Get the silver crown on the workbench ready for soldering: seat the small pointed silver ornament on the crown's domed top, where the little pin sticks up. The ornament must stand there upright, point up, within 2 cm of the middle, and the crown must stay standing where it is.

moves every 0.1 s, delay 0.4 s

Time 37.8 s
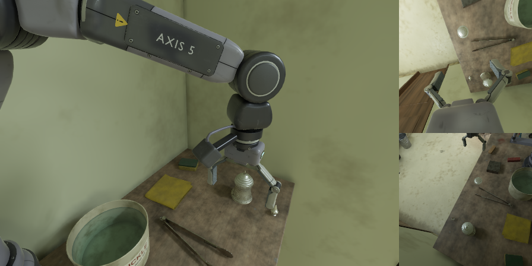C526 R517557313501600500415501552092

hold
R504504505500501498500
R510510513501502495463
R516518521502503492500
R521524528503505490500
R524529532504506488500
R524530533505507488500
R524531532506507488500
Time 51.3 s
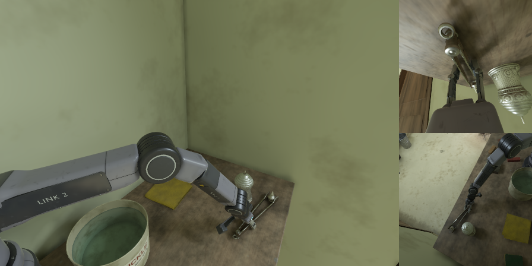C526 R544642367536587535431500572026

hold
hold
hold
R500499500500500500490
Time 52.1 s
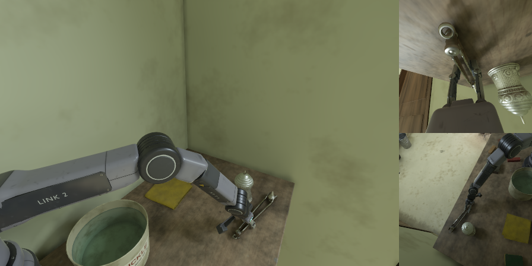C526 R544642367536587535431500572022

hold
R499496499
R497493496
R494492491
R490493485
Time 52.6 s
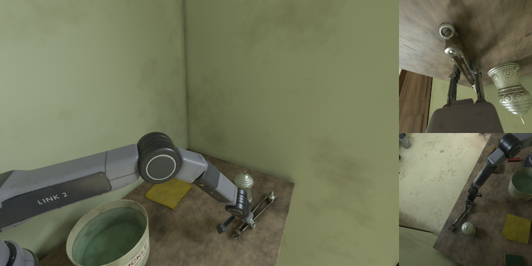C526 R544642367536587535431500572021

R486493481
R484496478
R483499476
R483501477
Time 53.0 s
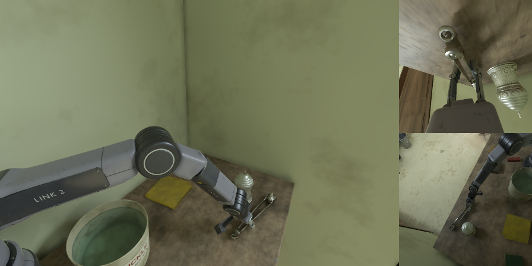C526 R541639364536587535431500572022

R485503479
R487505482500500500500
R490505487
R494504492
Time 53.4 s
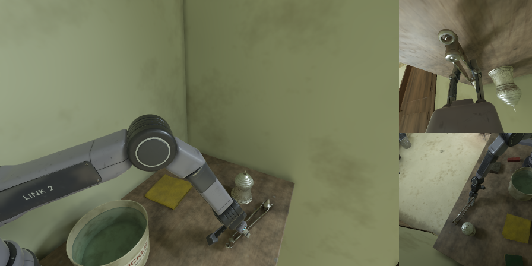C526 R534638354536587535431500572021

R497503497
hold
R499500500
hold
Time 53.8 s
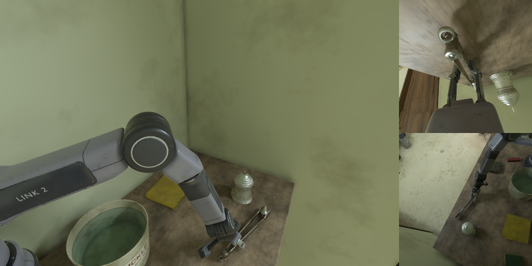C526 R530640347536587535431500572021

hold
R500502500
R500504500500500500510
hold
hold
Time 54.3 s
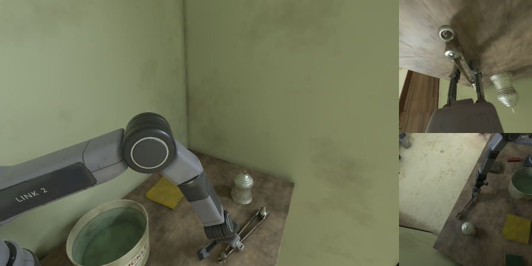C526 R529640346536587535431500572021

R500500500500500500493
hold
hold
hold
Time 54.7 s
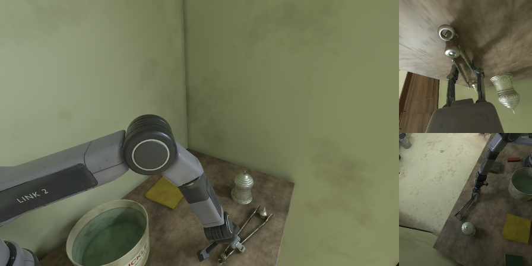C526 R529641346536587535431500572033

hold
R495499496
R490499491
R486499486500500500496
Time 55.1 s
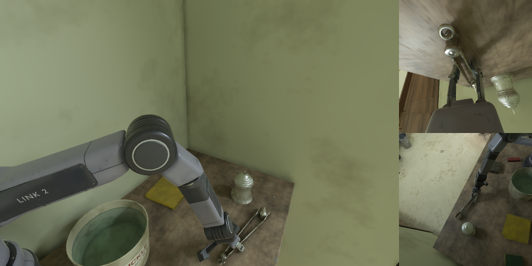C526 R529642346536587534431500572024

R482500482500500500509
R481500482500500500490
R483500484
R487500487500500500497
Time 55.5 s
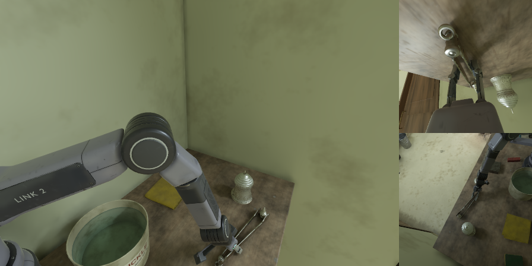C526 R525641343536587535431500572024

R490500491
hold
R499500499500500500490
R500500500500500500490
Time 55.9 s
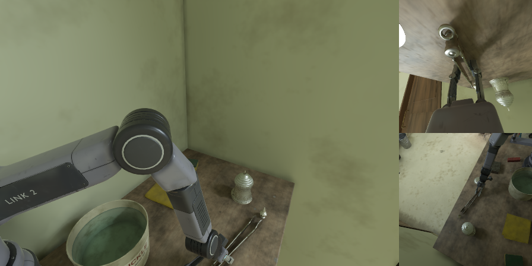C526 R518641336536587535431500572020

R500500500500500500490
R500500500500500500490
R500500500500500500492
R500500500500500500492
